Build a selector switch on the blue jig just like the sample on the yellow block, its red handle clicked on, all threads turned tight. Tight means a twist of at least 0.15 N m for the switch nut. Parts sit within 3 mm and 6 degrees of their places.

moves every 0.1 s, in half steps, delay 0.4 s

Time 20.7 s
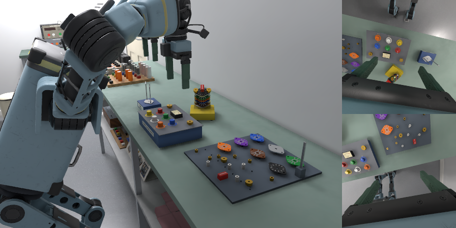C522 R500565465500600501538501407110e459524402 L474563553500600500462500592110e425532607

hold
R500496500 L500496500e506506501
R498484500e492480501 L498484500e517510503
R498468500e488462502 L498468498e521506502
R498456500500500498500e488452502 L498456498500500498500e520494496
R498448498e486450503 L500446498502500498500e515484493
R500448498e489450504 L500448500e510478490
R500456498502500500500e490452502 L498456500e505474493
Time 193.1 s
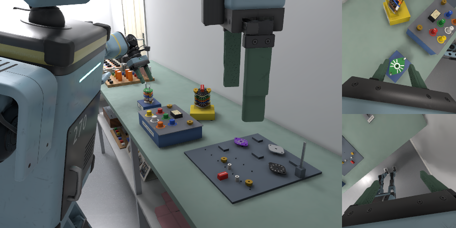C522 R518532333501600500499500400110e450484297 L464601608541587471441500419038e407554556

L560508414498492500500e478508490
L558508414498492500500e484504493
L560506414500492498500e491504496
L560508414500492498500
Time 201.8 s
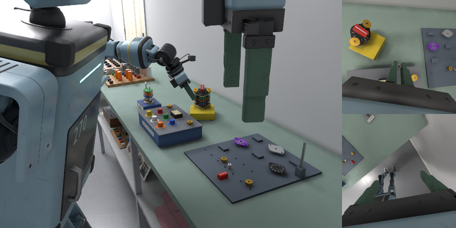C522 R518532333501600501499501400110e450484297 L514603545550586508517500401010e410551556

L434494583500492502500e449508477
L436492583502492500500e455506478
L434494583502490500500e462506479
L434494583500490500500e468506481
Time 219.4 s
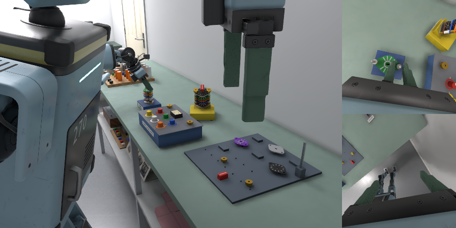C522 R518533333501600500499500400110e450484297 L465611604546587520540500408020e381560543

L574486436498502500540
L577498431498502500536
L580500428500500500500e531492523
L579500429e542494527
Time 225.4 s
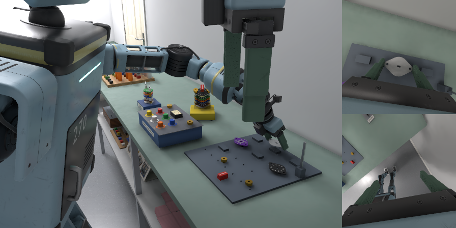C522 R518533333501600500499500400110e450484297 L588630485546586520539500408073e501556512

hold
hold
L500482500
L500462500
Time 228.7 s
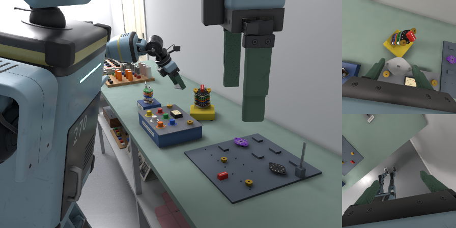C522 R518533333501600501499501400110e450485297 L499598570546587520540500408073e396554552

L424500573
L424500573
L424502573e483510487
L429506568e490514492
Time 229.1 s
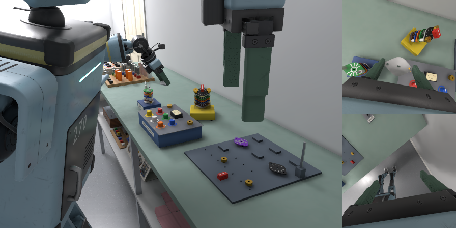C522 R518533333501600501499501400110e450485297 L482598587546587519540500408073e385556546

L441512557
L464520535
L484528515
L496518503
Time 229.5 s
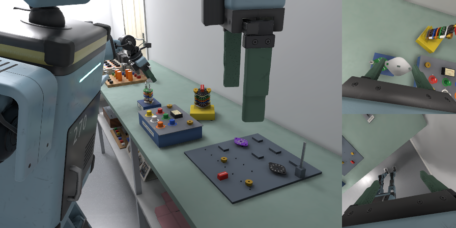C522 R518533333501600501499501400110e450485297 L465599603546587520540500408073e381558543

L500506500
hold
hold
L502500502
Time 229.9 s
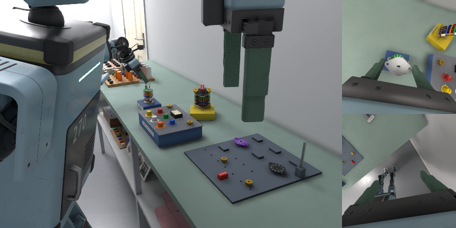C522 R518533333501600500499500400110e450484297 L458603610546587520540500408073e381559543

L507500503
L509500503
L509500503
L509500504
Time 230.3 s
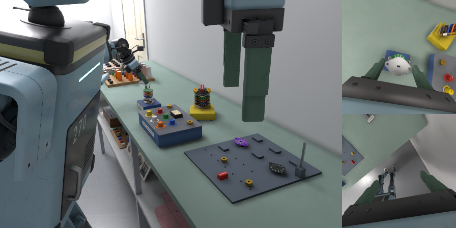C522 R518533333501600500499500400110e450484297 L458603610546587520540500408073e381559543

L511500504
L511502502
L509502503
L507502503
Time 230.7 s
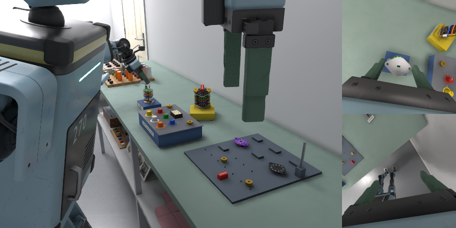C522 R518533333501600500499500400110e450484297 L460604611546587520540500408073e382559544

L505504503
L502508502
L500510500
L500508500
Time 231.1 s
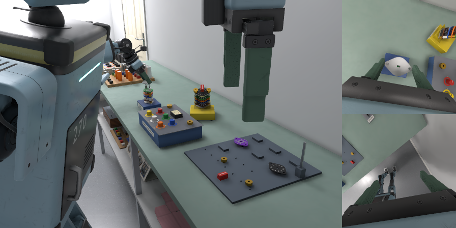C522 R518533333501600500499500400110e450484297 L462604611546587520540500408073e384558545

hold
hold
hold
L500506500e502508500
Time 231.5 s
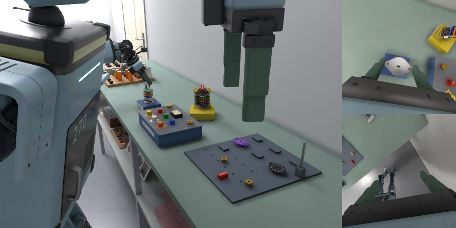C522 R518533333501600500499500400110e450484297 L463606612546587520540500408073e384559545

L500512500e502512498
L500514500
L500512500500500500510
L500510500
hold
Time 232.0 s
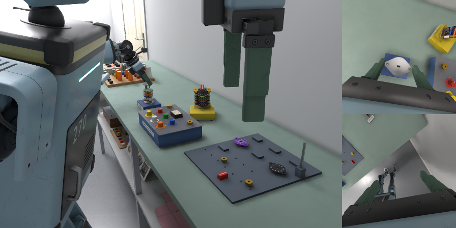C522 R518533333501600500499500400110e450485297 L463607612546587520540500408073e385560545

hold
hold
hold
L491486496
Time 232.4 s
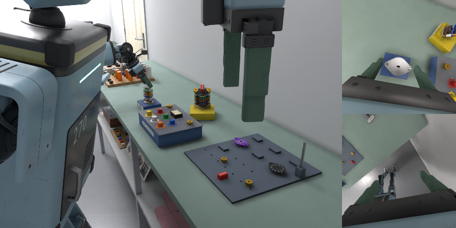C522 R518533333501600500499501400110e450485297 L463609612546587520540500408083e385561545

L482472491500500500503
L479454484
L485444474
L518466452e484494491
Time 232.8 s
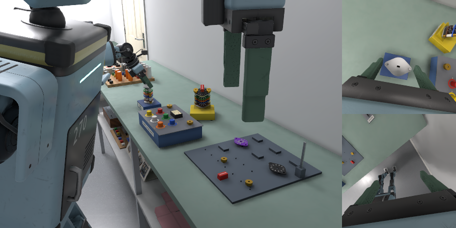C522 R518533333501600500499500400110e450485297 L462608611546587520540500408083e384560545

L553494433e495502497
L570506424e505500503
L569508422e512498508
L569506422
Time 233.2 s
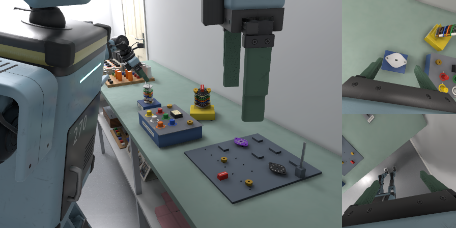C522 R518533333501600501499501400110e450485297 L461598605546587520540500408086e379558542

L567506421
L567508421e528496519
L569506422e539500523
L569506422e545494526
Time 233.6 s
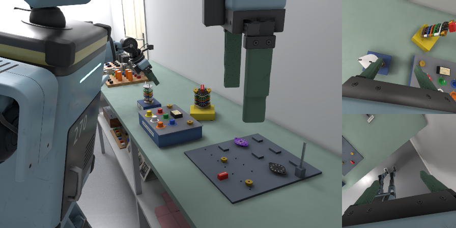C522 R518533333501600500499500400110e450485297 L476600588546587520540500408086e381557544

L567506423e550492528
L567506423e562490529
L567506421e570486530
L565508421e574490527
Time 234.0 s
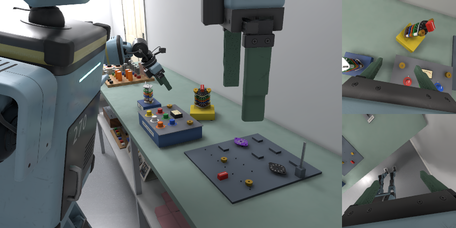C522 R518533333501600500499500400110e450485297 L491601570546587520540500408086e390555549

L565506421
L565506421
L567504421
L565506419
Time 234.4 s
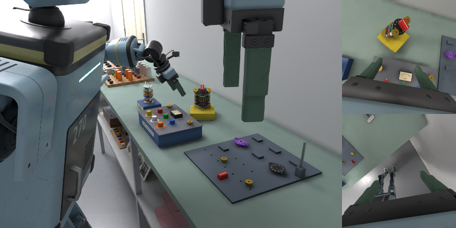C522 R518533333501600500499500400110e450484297 L506603552546586520540500408086e405553555

L565506419
L565506419
L565506419
L562506418e609480476
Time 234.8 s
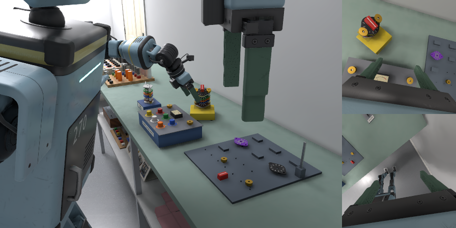C522 R518533333501600500499500400110e450484297 L520604534546586520540500408086e427548559

L562506418e610478466
L562504418
L562506418
L560506418
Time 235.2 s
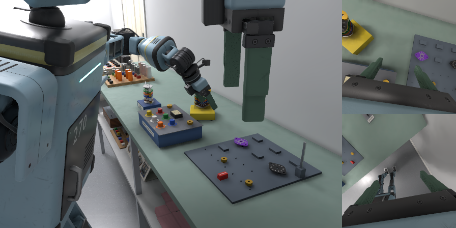C522 R518533333501600500499500400110e450484297 L534606516546587520540500408086e452544555

L560506416e589492439
L560506416e585492432
L562506418
L560506418
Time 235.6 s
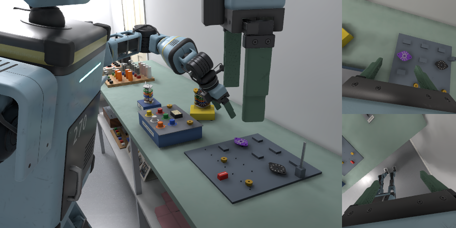C522 R518533333501600500499500400110e450484297 L548607498546587520540500408086e474541544

L560504416
L560506418
L560510418500500500500e553506413
L557526423
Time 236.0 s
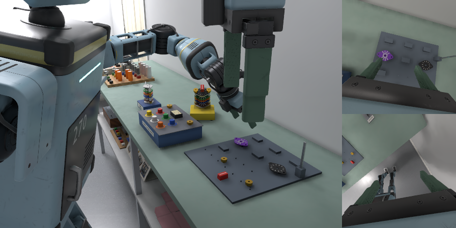C522 R518533333501600500499500400110e450484297 L561608479546587520540500408086e492541528

L551544432
L536562453
L520570474
L508560490
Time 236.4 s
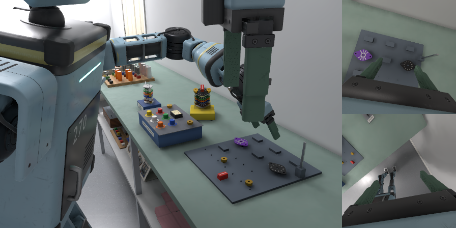C522 R518532333501600500499500400110e450484297 L574612461546587520540500408086e504544508

L502538500
L500518500
L500506500
hold
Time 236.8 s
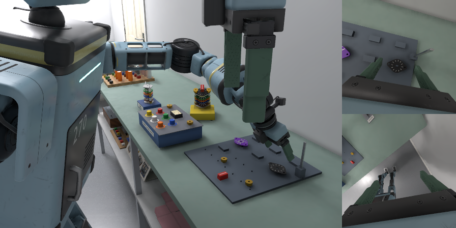C522 R518533333501600500499500400110e450484297 L580625453546587520540500408086e507553498

hold
L500512502
L500522502
L500532502
L500534502
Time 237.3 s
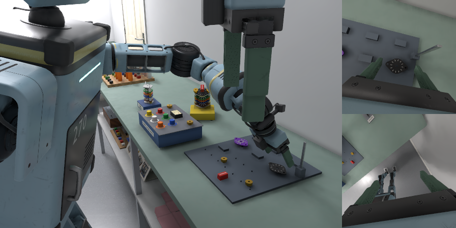C522 R518533333501600500499500400110e450484297 L580628453546587520540500408086e507554497

L500532502
L500522500
L500512500
hold
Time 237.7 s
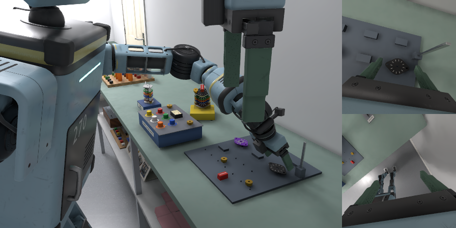C522 R518533333501600500499500400110e450484297 L580633454546587520540500408086e507558496

hold
L500500500500500500483
hold
hold
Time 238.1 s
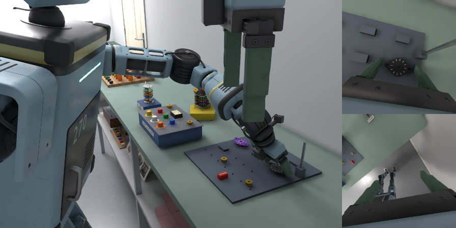C522 R518533333501600500499500400110e450484297 L580637454546587520540500408086e507560495

hold
L500498500
L500488500
L500478500e501480506
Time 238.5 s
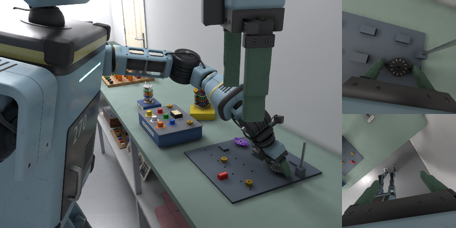C522 R518533333501600500499500400110e450484297 L580637454546587520540500408073e507560495

L500466500
L500460500
L500466500
L500476500
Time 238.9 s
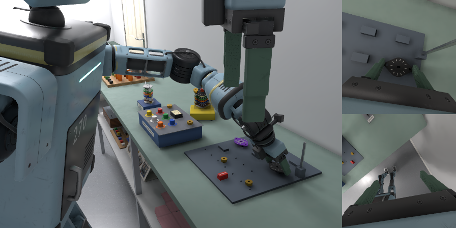C522 R518533333501600500499500400110e450484297 L580635454546587520540500408073e507558496

L498488500
L500496500
hold
hold
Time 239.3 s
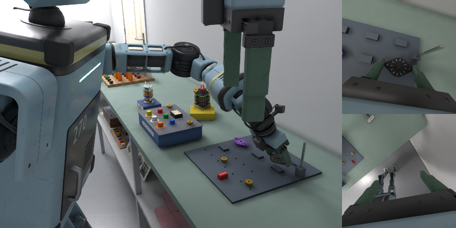C522 R518533333501600500499500400110e450484297 L580628454546587520540500408073e507553497

L500484500
L498464502
L490442514
L478432526
L464440549
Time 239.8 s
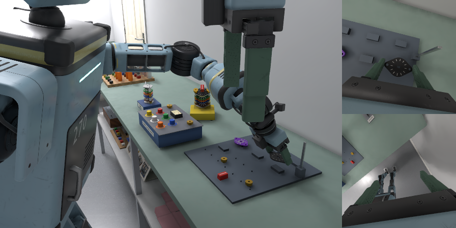C522 R518533333501600500499500400110e450485297 L580626454546587520540500408073e507553498

L449460568e464466580
L441478580e453474588
L438488582e445486587
L438494584e438492584
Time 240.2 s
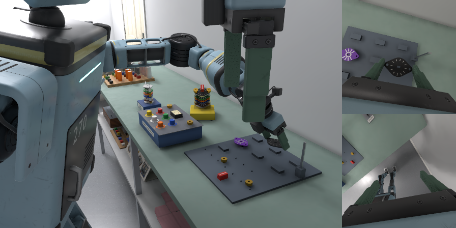C522 R518533333501600501499501400110e450484297 L575613460546586520539500408073e504545508

L438494584e433494579
L438498582e428498576
L438496582e421500571
L438494582e416502566
